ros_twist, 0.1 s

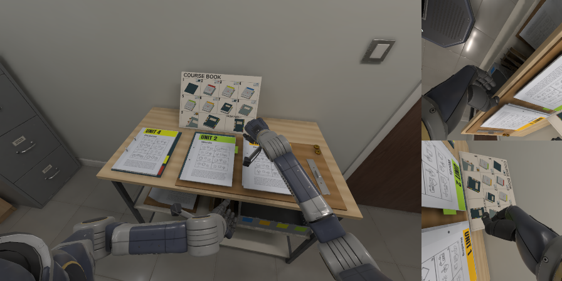R 716 -68 121, 67 -24 -70, 61 71 35, 0, tips 52 71 101, 21 67 126, 4 67 125, -13 66 122, -27 68 109. L 406 17 37, 90 -31 -30, 29 -8 96, 26, tips 15 -27 124, 21 -68 126, 4 -67 126, -12 -68 122, -28 -70 109. Base. Camera 116 16 593, 73 14 -66, 19 -98 0

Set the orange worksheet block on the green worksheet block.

right_twist: {linear: {x: 0.118, y: -0.124, z: -0.084}, angular: {x: 1.09, y: 0.07, z: -0.80}}
right_gripper: {position: 0.000}
right_thumb: {thumb_x: 0.008, thumb_y: 0.004, thumb_z: -0.011}
right_index: {index_x: 0.000, index_y: 0.000, index_z: 0.000}
right_middle: {middle_x: 0.000, middle_y: 0.000, middle_z: 0.000}
right_ring: {ring_x: 0.000, ring_y: 0.000, ring_z: 0.000}
right_little: {little_x: 0.000, little_y: 0.000, little_z: 0.000}
left_twist: {linear: {x: -0.027, y: -0.118, z: -0.003}, angular: {x: 0.06, y: -0.05, z: 0.01}}
left_gripper: {position: 0.026}
left_thumb: {thumb_x: 0.000, thumb_y: 0.000, thumb_z: 0.000}
left_index: {index_x: 0.000, index_y: 0.000, index_z: 0.000}
left_middle: {middle_x: 0.000, middle_y: 0.000, middle_z: 0.000}
left_ring: {ring_x: 0.000, ring_y: 0.000, ring_z: 0.000}
left_little: {little_x: 0.000, little_y: 0.000, little_z: 0.000}
cmd_vel: {linear: {x: 0.000, y: 0.000}, angular: {z: 0.00}}
